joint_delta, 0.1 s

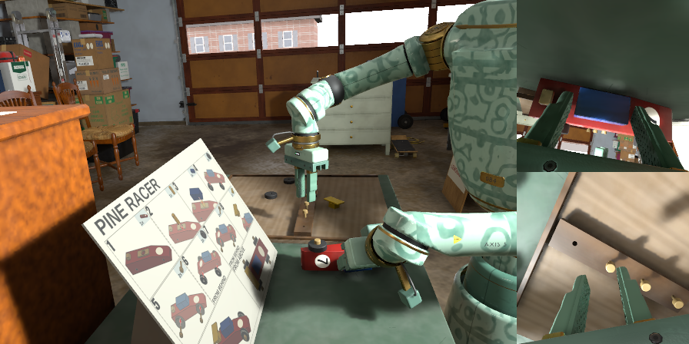R joints 73 43 -73 99 103 -108 -103, 511 -216 823, 3 1 -100, 18 -98 -1, 30. L joints 52 18 -48 66 115 -88 -55, 524 29 766, -16 -75 -64, 97 -23 2, 63. Torso joints 268. Base. Camera 939 604 1175, -34 -89 -30, -93 37 -6

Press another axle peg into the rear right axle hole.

R499507497497511494497500 L500500500500500500500500 B500500500
